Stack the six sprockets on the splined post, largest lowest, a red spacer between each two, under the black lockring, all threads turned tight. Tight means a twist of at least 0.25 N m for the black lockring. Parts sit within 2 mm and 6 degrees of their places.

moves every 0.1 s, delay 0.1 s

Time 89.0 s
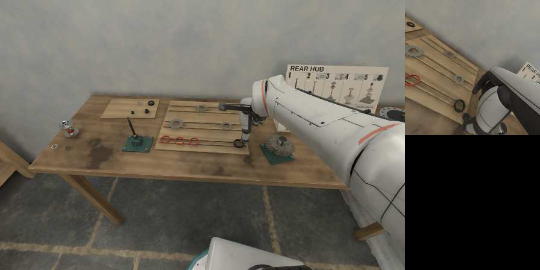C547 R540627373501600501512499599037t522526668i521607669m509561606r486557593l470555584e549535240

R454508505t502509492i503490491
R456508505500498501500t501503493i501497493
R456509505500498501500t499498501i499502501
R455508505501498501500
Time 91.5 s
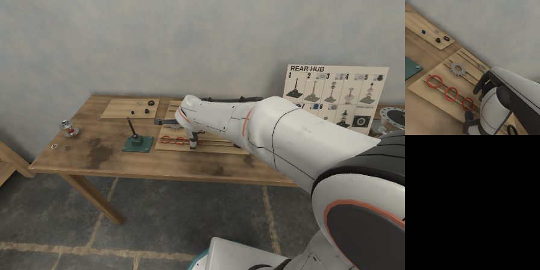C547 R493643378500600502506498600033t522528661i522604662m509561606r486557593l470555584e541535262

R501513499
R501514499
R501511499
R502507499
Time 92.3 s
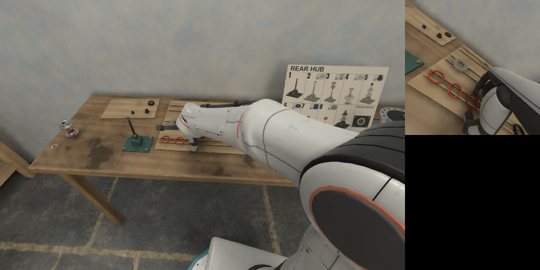C547 R493650378500600502506498600033t522529660i522604662m509561606r486557593l470555584e540536265

Rt502505494i502496494
Ri501496496
Rt501503498i501496499
Ri500495500
Rt500502500i500495500
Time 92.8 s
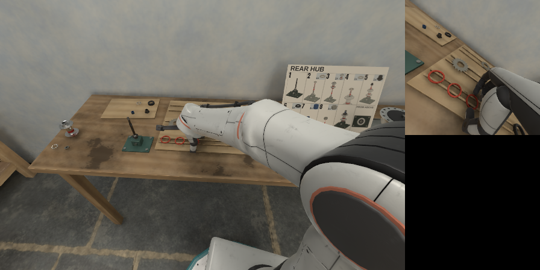C547 R493650378500600502506498600025t524534654i524599656m509561606r486557593l470555584e540536264

Rt500503500i500495500
Rt501505500i501495500
Ri501495500
Rt500502499i500498499
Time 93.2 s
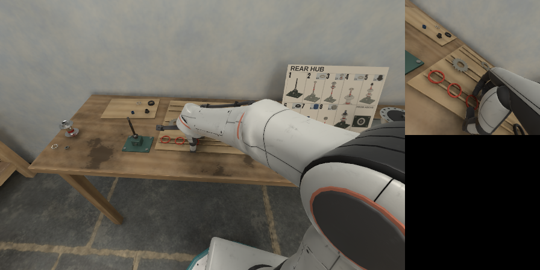C547 R493650378500600502506498600020t524536654i524594657m509561605r486557593l470555584e540536264

Rt499504498i500496498m500500496r500501497l500501497
Rt500506498i501494497m500499495r500500496l501500496
Rm500500495r500500496l501501496
Rt501508498i501493498m500500495r500500496l501501496
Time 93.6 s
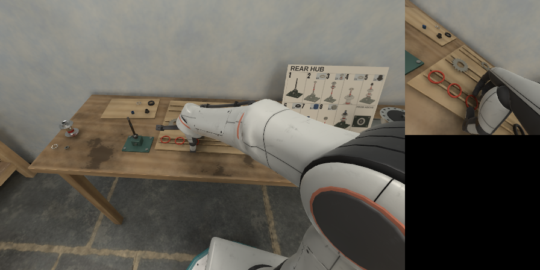C547 R493649378500600502506498600020t524536655i524593657m509561602r486557591l470556582e540536264

Rm500500495r500501496l501501496
Rm500500496r500501496
R501498499m500500496r500501496l500501497
R501492499m500500496r500501496l500501497
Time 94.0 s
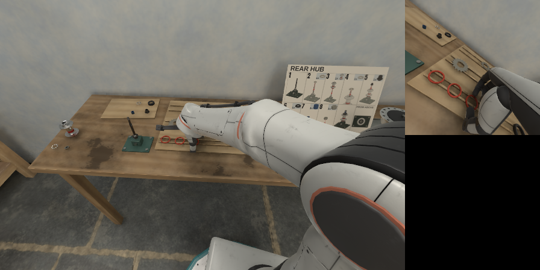C547 R493649378500600502506498600020t524536655i524593657m509561596r486558585l470557577e540536264

R502484500m500501496r500501496l500501497
R509475499
R518471497m500502498r499502498l500501498
R532473495
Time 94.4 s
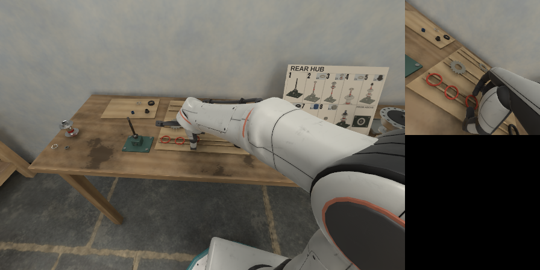C547 R494643378500600502506498600020t524536655i524594657m509562591r486559581l470558574e542535261

R543481494
R550487493
R552490492
R552493492
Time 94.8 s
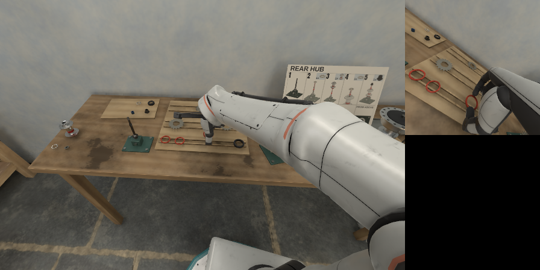C547 R511634376499600502505498600021t524536655i524594657m509563590r486560580l469559572e548534250

R551493493
R551493493
R552492492
R551492492
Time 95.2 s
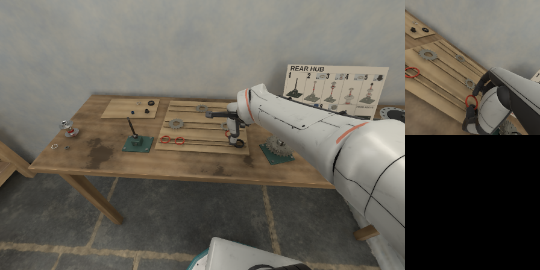C547 R531632373499600502505498600021t524536655i524594657m509563590r486560580l469559572e549535241

R552493492
R551493492
R552493492
R551493493
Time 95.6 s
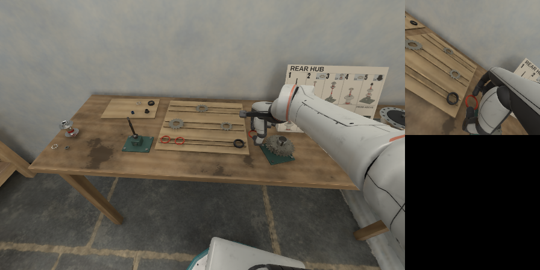C547 R556628370499600503506497600021t524536655i524594657m509563590r486560580l469559572e547535237

R548495493
R541499494
R531504495
R518508497
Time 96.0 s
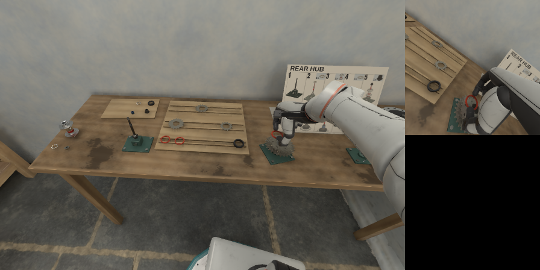C547 R574626368499600503506497600021t524536655i524594657m509563590r486560580l469559572e545535240

R507509499
R501507499
hold
R500500500
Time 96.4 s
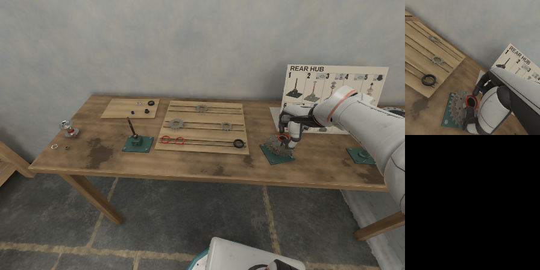C547 R581630367499600502506498600021t524536655i524594657m509563590r486560580l469559572e545535242

hold
hold
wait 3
R499500499
hold
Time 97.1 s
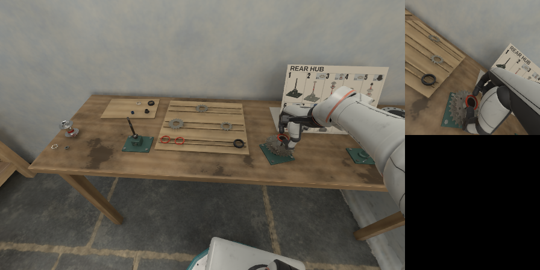C547 R581630367500600502506498600021t524536655i524594657m509563590r486560580l469559572e545535242

hold
hold
R501500501
R503501502
R504502502
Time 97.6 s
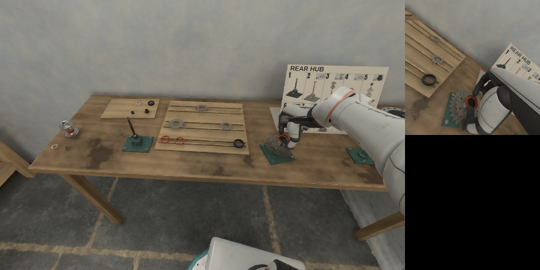C547 R581630367500600502506498600021t524536655i524594657m509563590r486560580l469559572e545534242

R503504501
R502505500
R501505500
R500505500
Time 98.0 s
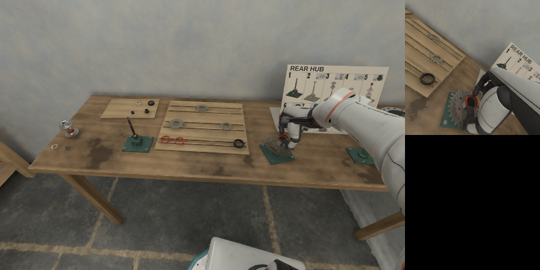C547 R582632368500600502506498600021t524536655i524594657m509563590r486560580l469559572e546534244

R500505499
R500505499
R500505500t500505499i501495498m500501499r500501499
R500505500t500503499i501496498m500500501r500500501l500500501
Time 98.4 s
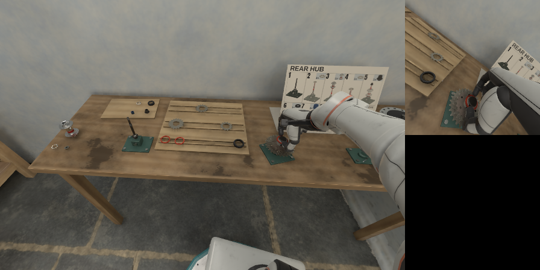C547 R582634368500600502506498600021t524536655i524594657m509563590r486560580l469559572e546534245

R501505499m500499503r500500502l501499502
R500505499m500499504r500499503l501499503
R500505499
R500504499
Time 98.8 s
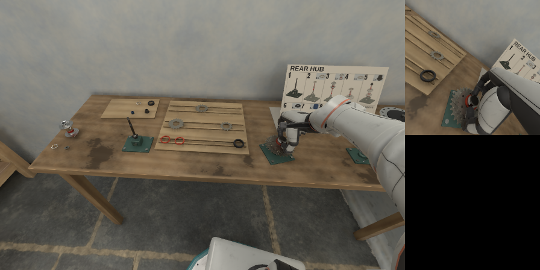C547 R582637368500600502506498600021t524536655i524593657m509563592r486560582l469558574e547534246

hold
Rm500500501r500500501l501500501
hold
hold
Rt500502499i500498499
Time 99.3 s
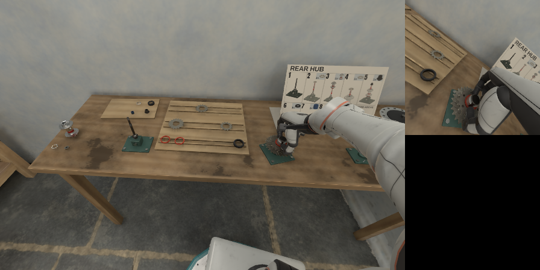C547 R582638368500600502506498600021t523536655i524593657m509563594r486559584l470558576e547534246

Rt500501500i500499500m500500499r500500499l500500499
Rt500499500i500501500
Rt500498500i500502500
Rt500497500i500503500
Rt500496500i499506500m500499505r500499503l501498503
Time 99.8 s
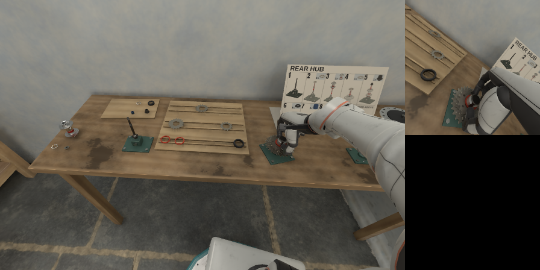C547 R582638368500600502506498600023t523535655i524595657m509563593r486559583l469558575e547534246

Rt500498500m500499508r500500505l501497504
Rm500500508r500500505l501497504
Rt500501500m500500506r499501505l500500502
Rm500500504r499500503l501500503
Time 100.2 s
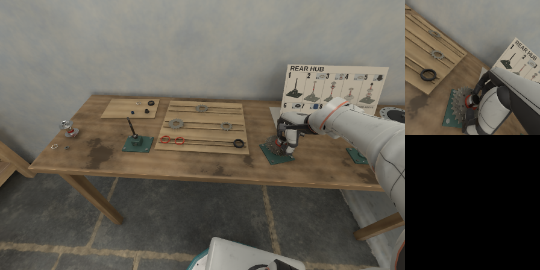C547 R582638368500600502506498600027t523532655i523600657m509562602r486559588l470554580e547534246

R500497500r500500503
R500491500r500499502l501500503
R500484500m500500501
R501478499r500499501l500501502
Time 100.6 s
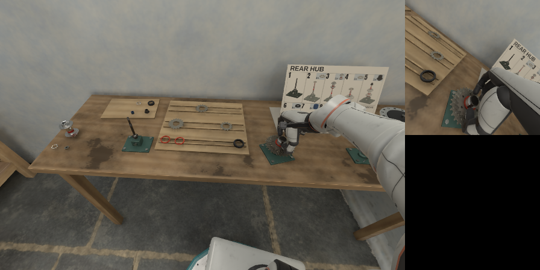C547 R582635368500600502506498600026t523533655i523600657m509562605r486559592l470555583e547534245

R501474499r500499501
R500475500r500499501
R500480500
R500485499
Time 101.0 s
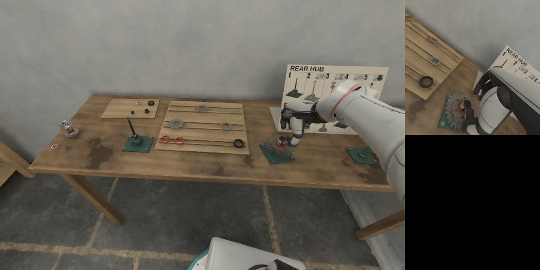C547 R582625368500600503506497600026t523533655i523600657m509562606r486557593l470555584e545535242

R500491499
hold
hold
R500500500
hold
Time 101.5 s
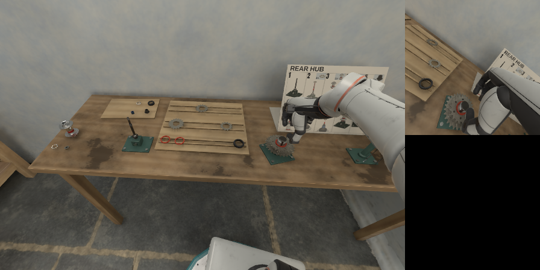C547 R582622368500600502506498600026t523533655i523600657m509562606r486557593l470555585e545535241

Rt500499501i500501502m500500501
Rt501492511i500512513m499501516
Rt501476520i503529521m498513544
Rt501464519i504540516m499553565
Rt499463508i507532505m501582551
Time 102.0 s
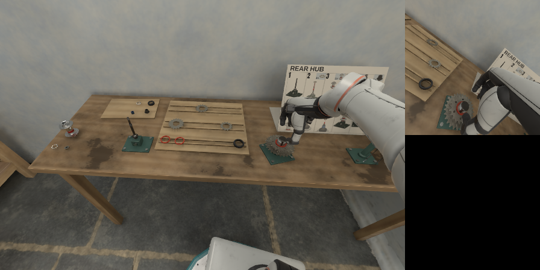C547 R582622368500600502506498600059t524516672i524625676m507568641r486557593l470555585e545535241

Rt497478500i508515499m502569522
Rt498490498i506504499m502533501
Rt499496499m501510499
hold
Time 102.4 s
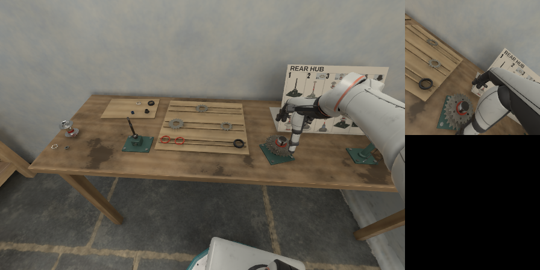C547 R582622368500600502506498600136t522486676i533648677m509646677r486557593l470555585e545535241

hold
R495495501t500501500i500496501m500498500
R488492504t500507501i500490501m500492500
R477494508t500512501i500487500m500488500
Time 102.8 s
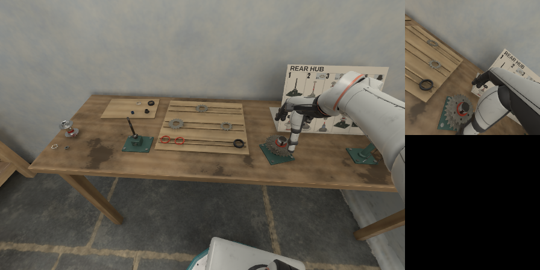C547 R580621368500600502506498600136t522486676i533645678m509647678r486557594l470555585e545535241

R467499512t500515501i500489500m500488500
R458502515t500513500i500489500m500488500
R453504516t499512500i500488500m500488500
R451505517t499513500i500489500m500488500
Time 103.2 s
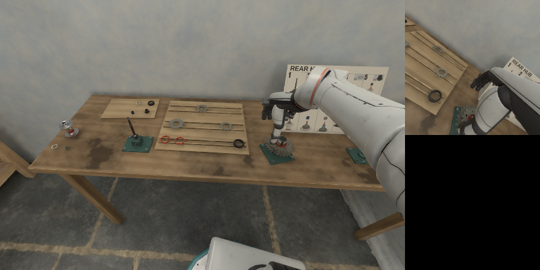C547 R565621374500600502506498600105t522503677i533628678m509631678r486557594l470555585e546535241

R451505517t500502500i500501500m500499500
R450506517500500501500t501507500i500499500m500498500r500500499l500500499
R450506517t500501500i500498500m500497500r500500501l501500500
R451505517t500504500m500495500r500500501
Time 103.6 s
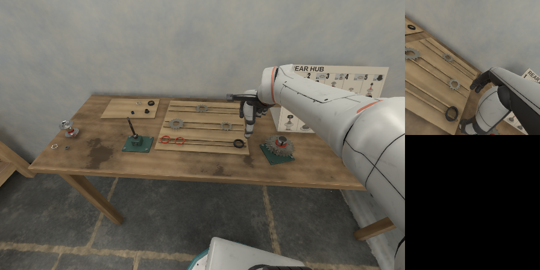C547 R543623381501600501506499600090t522512677i533623678m509624678r486557593l470555584e548534246

R450505517i500496500m500495500l500500501
R451505517t500508500m500497500r500500499l500500499
R452505517t500501500i500499500r500500499l501500500
R451505517t500505500i500497500m500497500l500500499
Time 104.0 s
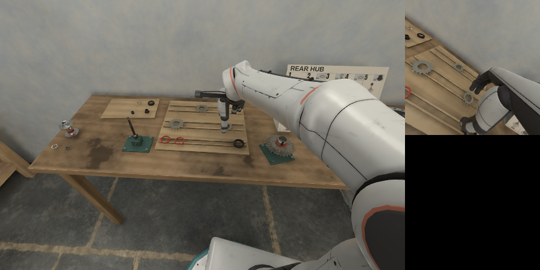C547 R521626389501600501506499600080t521518677i533618678m509619678r486557594l470555584e547534256

R451505517t500497500i501500500m500499500r500500501l500500501
R452505517
R452505517500499501500i500501500m500501500
R452505516
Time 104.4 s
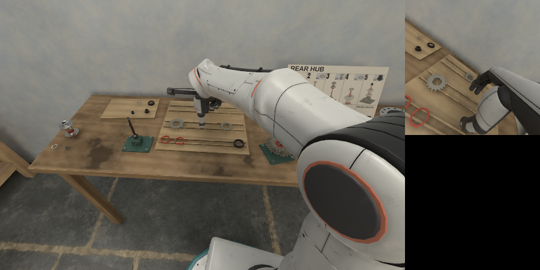C547 R499628396501600501506499600081t521516677i534618678m509617678r486557594l470555585e541537269

R452505516
R453506516
R457508515
R465513512
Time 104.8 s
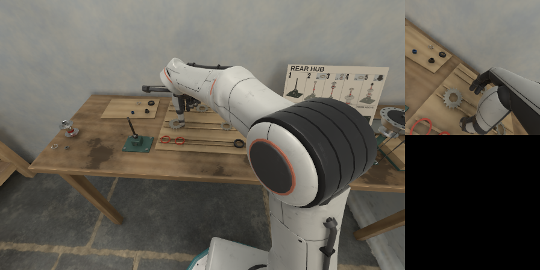C547 R478631404501600500505500600081t521515677i533618678m509618678r486557594l470555585e532542281

R476516508
R489514504
R497510501
R501506499
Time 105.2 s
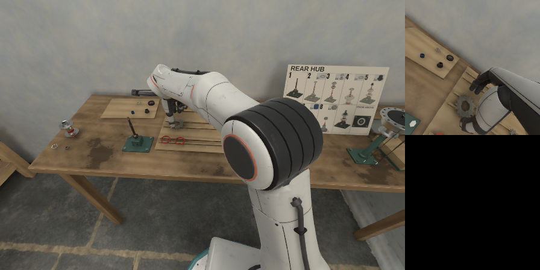C547 R469638407500600500505500600081t521515677i533618678m509618678r486557594l470555585e525547288

R502502499
hold
R501499499
hold
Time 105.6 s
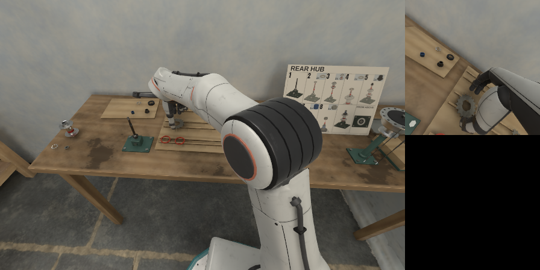C547 R469639407500600501505499600081t521515677i533618678m509618678r486557594l470555585e525547288

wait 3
R502498498
hold
R501498499
hold
hold
R501505499t500503500i500497500m500497500
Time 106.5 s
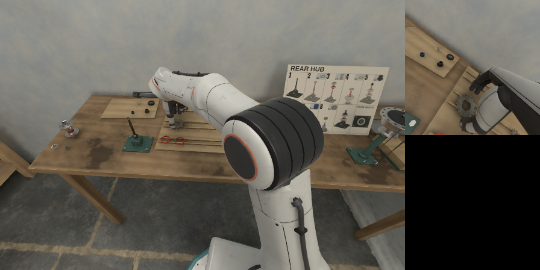C547 R469639407500600501505499600081t521515677i533618678m509618678r486557594l470555585e525547288

R501511500t500505500i500495500m500495500
R501513500t500505500m500495500
R501509500t500504500i500495500m500495500
R501504499t500504500i500495500m500495500
